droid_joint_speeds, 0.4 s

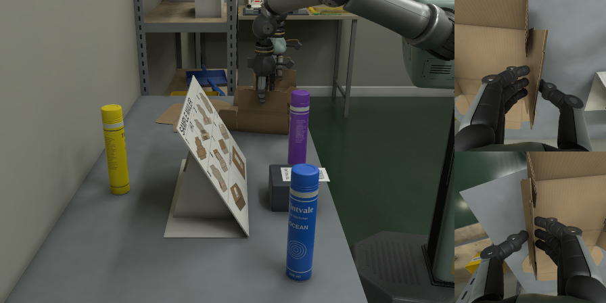R joints 117 26 -118 91 -71 24 65, 576 -152 134, 0 4 -100, 2 100 4, 9, tips 0 -12 141, 23 15 146, 0 15 147, -23 15 146. L joints 117 23 -119 90 -69 26 64, 581 134 134, 0 -4 -100, 2 100 -4, 9, tips 0 17 142, 23 -10 145, 0 -10 146, -23 -11 145. Torso joints 654. Base. Camera 378 1672 624, 19 -89 -40, -98 -20 -1

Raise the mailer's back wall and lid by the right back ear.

[0.13, 0.31, -0.11, 0.07, 0.02, 0.08, -0.24, 0.80, 0.000, -0.002, 0.003, 0.000, 0.000, 0.000, 0.000, -0.003, -0.001, 0.000, 0.000, 0.000, 0.11, 0.32, -0.06, 0.07, -0.01, 0.06, -0.24, 0.56, 0.000, 0.038, 0.005, 0.000, -0.040, 0.001, 0.000, -0.041, 0.001, 0.000, -0.038, 0.001, 0.001, 0.000, 0.000, 0.000]
